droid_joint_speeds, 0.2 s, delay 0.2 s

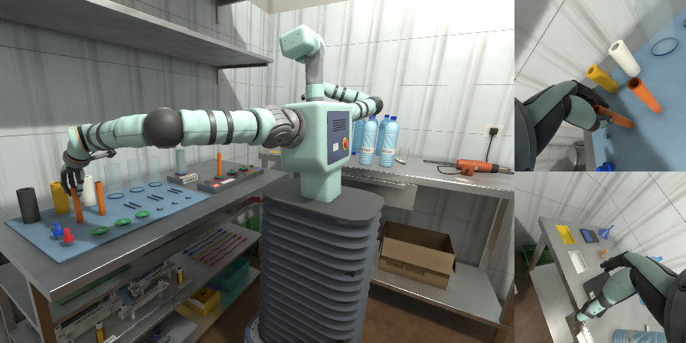R joints 110 139 -80 135 -140 119 -146, 270 -504 314, 0 -1 -100, 50 -87 1, 81, tips 13 -10 103, 18 89 104, 3 90 105. L joints 48 87 -51 67 104 -50 22, 541 603 110, 1 0 -100, -97 -25 -1, 11, tips 14 -28 104, 20 -51 105, 5 -52 105. Torso joints 251. Base. Camera -337 857 393, 56 -78 -26, -81 -59 3

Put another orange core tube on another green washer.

[0.00, 0.00, 0.00, 0.00, 0.00, 0.00, 0.00, 0.00, 0.000, 0.000, 0.000, 0.000, 0.000, 0.000, 0.000, 0.000, 0.000, 0.05, 0.06, 0.03, 0.04, 0.05, -0.10, 0.04, 1.00, 0.000, 0.000, 0.000, 0.000, 0.000, 0.000, 0.000, 0.000, 0.000, 0.000, 0.000, 0.000, 0.00]
